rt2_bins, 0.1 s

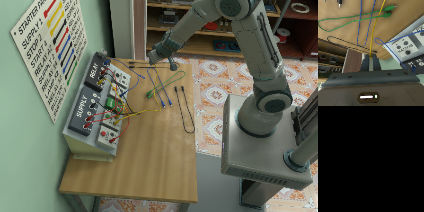R 532 -222 940, 40 -34 -85, 65 76 0, 10. Base. Camera 366 653 1692, 9 -63 -77, -98 -20 6

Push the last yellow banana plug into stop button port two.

0 128 132 131 129 130 131 255 128 128 128
